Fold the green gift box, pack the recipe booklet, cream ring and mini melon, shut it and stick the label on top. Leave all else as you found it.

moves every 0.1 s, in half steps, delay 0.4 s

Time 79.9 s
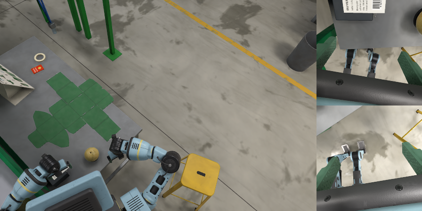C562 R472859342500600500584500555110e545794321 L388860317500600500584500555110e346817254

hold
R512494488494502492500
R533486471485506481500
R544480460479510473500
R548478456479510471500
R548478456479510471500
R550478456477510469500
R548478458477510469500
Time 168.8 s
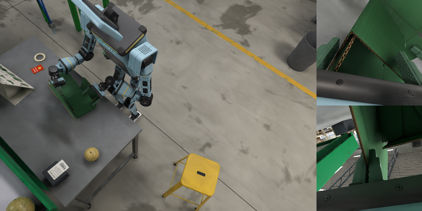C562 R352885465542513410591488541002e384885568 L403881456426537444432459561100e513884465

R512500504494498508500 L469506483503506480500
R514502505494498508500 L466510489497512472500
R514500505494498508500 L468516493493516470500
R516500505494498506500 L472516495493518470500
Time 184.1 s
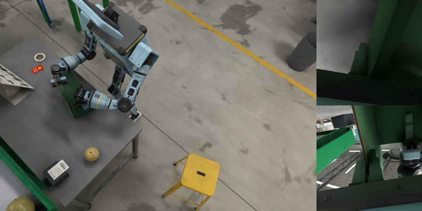C562 R354885468539510409592504540003e387887571 L400897442502600496445504584013e475854433

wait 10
L508546494488496492508
hold
hold
hold
hold
hold
hold
hold
hold
hold
L508546490486496489500
L510544488482496487500
L513544486479496485508
L513544484477496483508
L513544486479496485508
hold
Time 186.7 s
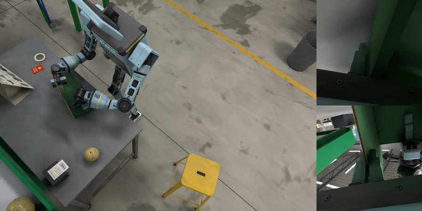C562 R354885468539510409592504540003e387887571 L400897442502600496445505584014e474854433

L512544488484496491508
hold
L510544488486496491508
hold
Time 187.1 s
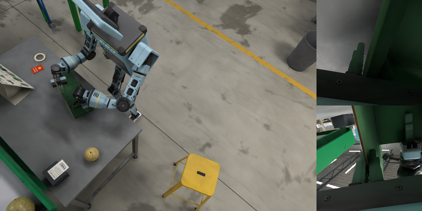C562 R354885468539510409592504540003e387887571 L401897442506599491446511583018e473853433

L510544490488496492508
hold
L510544490
hold
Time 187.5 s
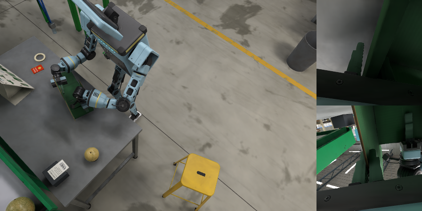C562 R354885468539510409592504540003e387887571 L401897442506599490445512583020e472853433

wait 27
L508532496496498498490
L504520500504498502500
L502512504512498506482
L500506506514498509500
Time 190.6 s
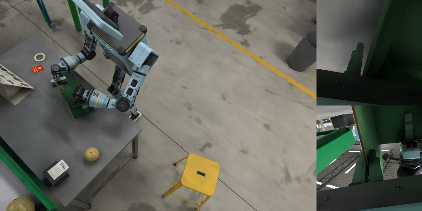C562 R354885468539510409592504540003e387887571 L401897441506599489445513582021e472853433

L500506504508498506500
L502506502502498500500
hold
hold
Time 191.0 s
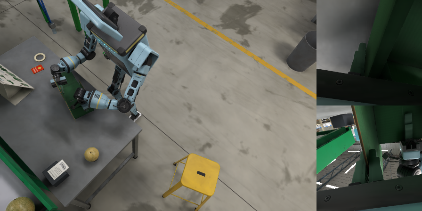C562 R354885468540510409591504540003e387887571 L400897442501600498444502583012e474854433

R508502492498486500500 L513500517500486498500e506502498
R511502486498472500500 L527494533500472498500e514500495
R515504483498466500500 L532500541500466498500e518502495
R517504483500470500517 L529510537502468498500e518510501
R516506489502494498500 L519514525502480498500
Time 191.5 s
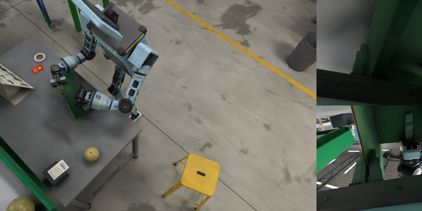C562 R354884467540510409591504541003e387887571 L400897443499600500444499583009e477855432

R512502494502522498500
R510504500502534496500
R510504500502536496500
R508504498502538494500
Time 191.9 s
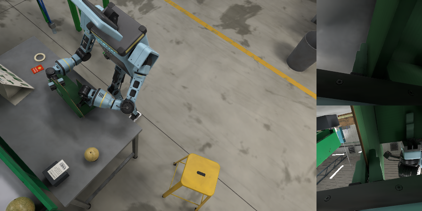C562 R356884464558509419581504558008e378882564 L406897450499600499428500569009e481856431

R510504500502534496503
R523506515504510500500
R539508525508484504513
R541508528512470504500 L500506500
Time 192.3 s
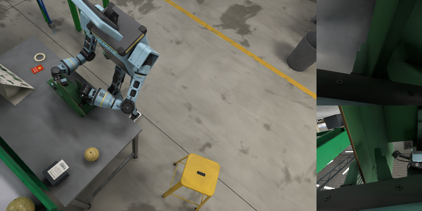C562 R358884464544509410590502544020e389887569 L407897451500600499426500567009e480857432

R539510522514468505514
R540510514514468507500
R540508506514468507505
R538508499514468507500
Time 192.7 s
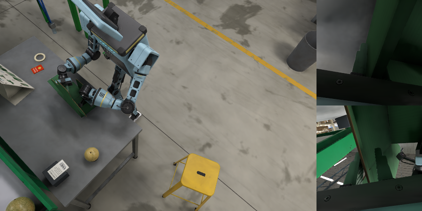C562 R362885466532512406595500532028e396889574 L407897451500600500427500568009e480857432

R526508501512470506504
R489508532510480506500
R450508564508494504505
R431506581504512502500e492498560
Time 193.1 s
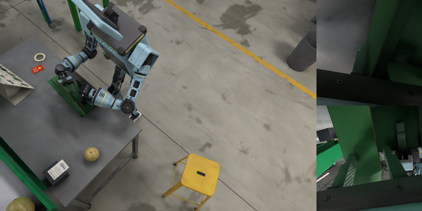C562 R369886469548521415587501550048e388887575 L407897451500600499426500568009e481857432

R433502582502524502510e513502569
R452502562502524502500
R474500545500518500507
R501502538500516500500
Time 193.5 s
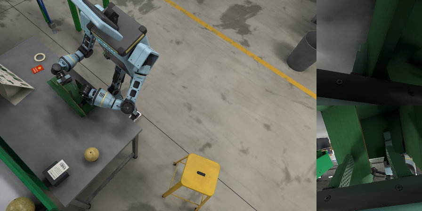C562 R370887473560530426578500563057e381885577 L407897451500600499426500567009e480857432

R519502539500516500512
R531500539500514500500
R533500537500512500508
R525502521500508500500
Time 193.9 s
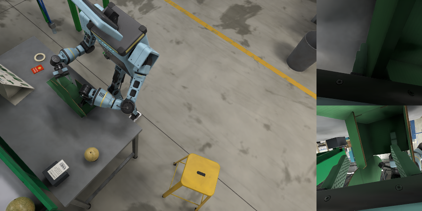C562 R357888490547532418587500550075e384885589 L407897451500600499425500567009e480856432

R518502503500504500500
R523500481
R531500469
R521500473
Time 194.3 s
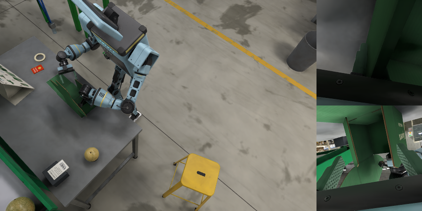C562 R363888498538532413592500540095e395886600 L407897451500600499426500567009e480856432

R503502478
R481502467500502498500
R466502447500506500511
R463502425500514500500
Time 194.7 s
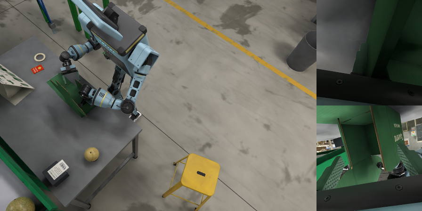C562 R368888496536532412592500538095e399887600 L407897451500600499425500567009e480856432

R471500415500518500500e497508428
R484500439500514500500
R495500474
hold
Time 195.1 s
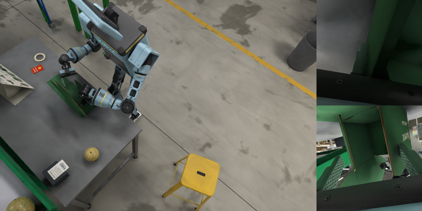C562 R366888490535531412593500537095e396888593 L407897451500600499425500567009e480856432

hold
R504500500500488500500
R510500500500472500494
R510500502500466500500
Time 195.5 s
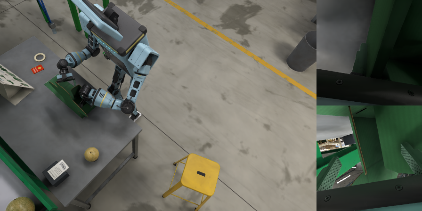C562 R361888476528531409596500529106e395889583 L407897451500600499424500565009e480857432

R512500504500464500491
R512500504500464500500
R510500504500464500495
R510500504500464500500
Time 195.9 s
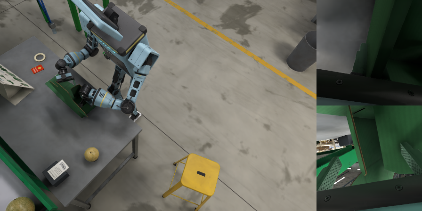C562 R362888476537532413592500539105e390888582 L407897451500600499425500566009e480857432

R510500504500468500492
R516500495500480498500
R521500485500494500490
R523500479500500500490
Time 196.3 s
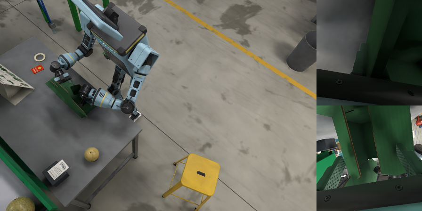C562 R365888477556532424580500559091e380885577 L407897451500600499425500566009e480857432

R523500477500500500478
R525500477
R527502475500500500467
R537502467
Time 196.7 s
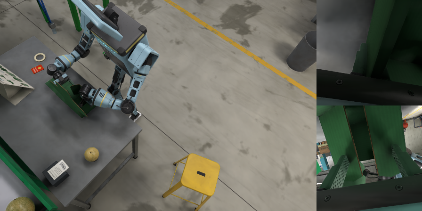C562 R368888476570531436568500574073e376882572 L407897451500600499425500566009e480857432

R544500460
R539500463500502500507
R529500473500502500526
R521502481
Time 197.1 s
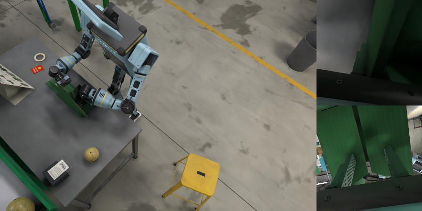C562 R373888472570531436567500574045e377883570 L407897451500600500425500566009e481857432

R519502483500500500523
R515502487
R510500490502500500519
R508500492
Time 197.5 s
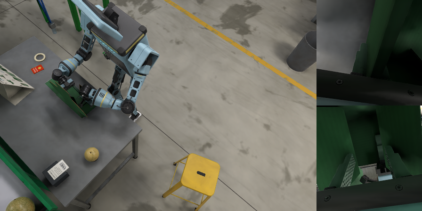C562 R380888465570531436568500574061e381884566 L407897451500600500425500566009e481857432

R506500494500500500512
R504500496
hold
R502500498
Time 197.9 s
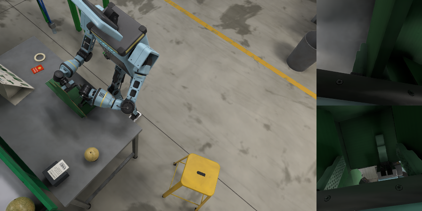C562 R383888463570532436567500574098e382884564 L407897451500600499425500566009e480857432

hold
hold
hold
R496500504500500500495 L500498502500502500531
R490500508500500500490 L502492502e500488490
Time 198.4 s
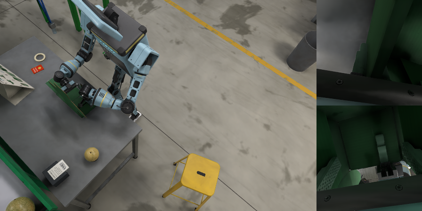C562 R384888462570532436567500574109e382884563 L407897451500600499425500567009e480857432

R486500509500502500490 L500492502
R484500509500502500467 L500490500
R484500511 L500456500e493462476
R481500515500500500490 L500414500e488422456
R467500529500500500490 L500396498500502502500e486400449
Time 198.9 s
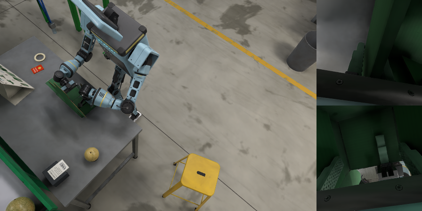C562 R383888463570532436567500574099e382884564 L407896451500600499426500567026e480856431

R448502546500500500490 L502402498502506502504e494400456
R436502560500500500482 L504426490502516506500e509430468
R429498567500500500481 L503448482500528512500
R439496578 L505470478499534514500
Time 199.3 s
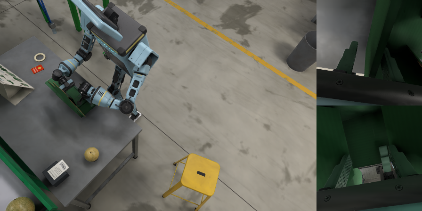C562 R380888465570532436568500573066e380884566 L407889451500600499426500567040e478847426

R451490584 L503476476499534516500
R461488589496502506500 L505478478499534516500
R467490589492506512496e509500570 L505480478499532514500
R475496577489510520500 L505482478499532514500
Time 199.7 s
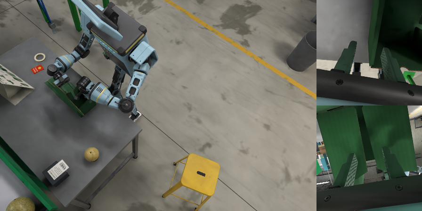C562 R366888477570532436568500573040e374882573 L408870449494600500435497575044e480832419

R484500561487512528495 L505482478499534516500
R490504552485514529500 L505480480499534516500
R490502548485514529496 L507480480499534516500
R490502548485514531500 L505480480499534514500
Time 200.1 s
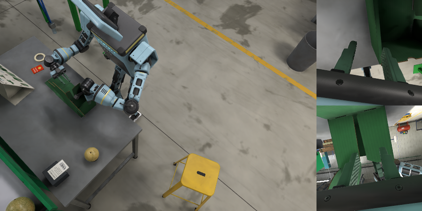C562 R357886496567533433569505572036e373881587 L409865444483599502456490589044e488830416

R490502548485514531495 L505480478499534514500
R492502548485514529500 L505480478499532516500
R490502548485514529495 L507480480499532516500
R490502548485514529500 L507480480499534514500
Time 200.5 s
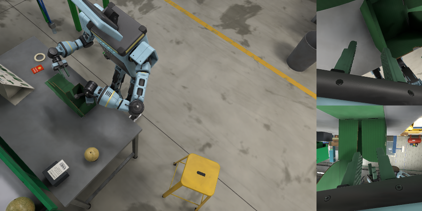C562 R354886508552538423573527563027e381882601 L410861440473596508482487597044e496828415

R490502546485514529495e569502525 L507480480497534514500
R488508542487512524500 L507480480499534516500
R487520536489510518500 L507480480499534516500
R479544529494506510500 L507480480499534516500
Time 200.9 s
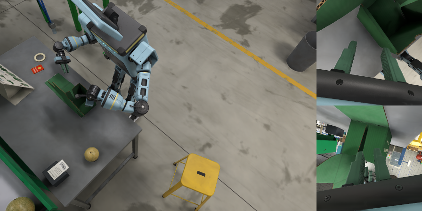C562 R352886517536539415571548552017e393882612 L411857436466593514504486599044e503828414

R475560523498502504500 L507480482499534514500e514492499
R482542511 L507480480499532514500
R494516504500500500503 L505480476497532516500
R500502500 L501482464499530514500
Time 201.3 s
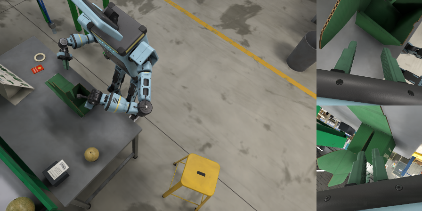C562 R349888528519535408563567539012e405882616 L413852431460588524534490594044e508827414

R500500500500500500495 L494484448500526512500
L481490427500516506500
L473498417
L480500445
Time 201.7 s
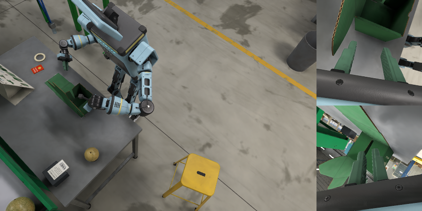C562 R346896531517534408562569537015e405882616 L414848427458584534557495582044e510826414

L493502482498500500500
L500500498
hold
hold
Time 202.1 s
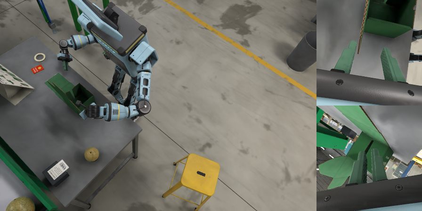C562 R346896531517534408562569537010e405882616 L411845415458582540567498574044e503825413

hold
hold
hold
hold
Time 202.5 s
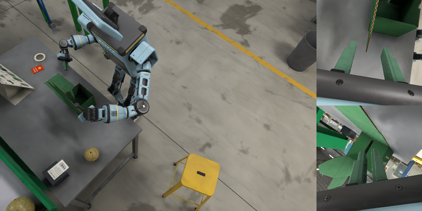C562 R346896531517534408562569537010e405882616 L410845410458582539567499574044e501825413

L500500498
hold
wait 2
L489524514500498500500
L479548529500496500500
